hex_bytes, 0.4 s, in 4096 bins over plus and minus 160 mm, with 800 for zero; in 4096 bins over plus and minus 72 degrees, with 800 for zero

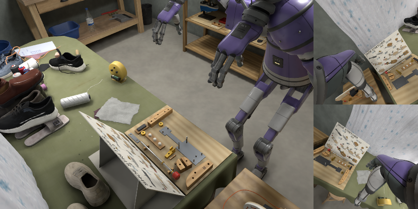R 19 466 925, 0 100 0, -79 0 -61, 96, tips 15 -12 123, 21 106 124, 4 106 125, -13 107 122. L 168 388 539, 0 100 0, 79 0 61, 96, tips 15 12 123, 21 -106 124, 4 -106 125, -13 -107 122. Base. Camera 1595, -5 68 73, 100 8 0

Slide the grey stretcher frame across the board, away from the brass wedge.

7F87FF8008008008000008008008008008008008008008008008008008008008008008008000008008008008008008008008008008008008008A776B82C
